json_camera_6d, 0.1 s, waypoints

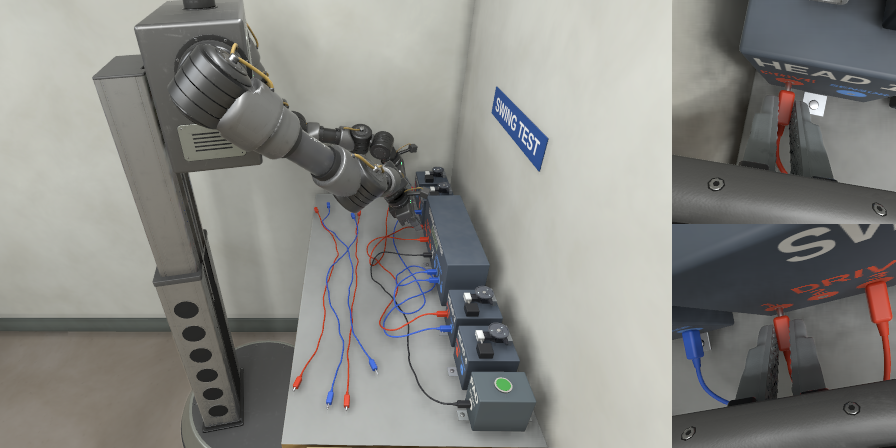R 259 2 1347, 53 59 61, -2 73 -69, 11. L 265 -139 1555, 52 61 59, -2 71 -71, 11. Base. Camera 1590, -3 -83 -56
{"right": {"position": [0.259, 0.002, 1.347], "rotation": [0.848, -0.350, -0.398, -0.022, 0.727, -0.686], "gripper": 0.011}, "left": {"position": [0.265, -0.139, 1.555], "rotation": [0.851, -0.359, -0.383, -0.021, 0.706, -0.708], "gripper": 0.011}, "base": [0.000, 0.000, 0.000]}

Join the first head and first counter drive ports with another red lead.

{"right": {"position": [0.263, 0.003, 1.346], "rotation": [0.847, -0.351, -0.399, -0.022, 0.727, -0.686], "gripper": 0.000}, "left": {"position": [0.269, -0.139, 1.554], "rotation": [0.852, -0.366, -0.374, -0.011, 0.703, -0.711], "gripper": 0.000}, "base": [0.000, 0.000, 0.000]}
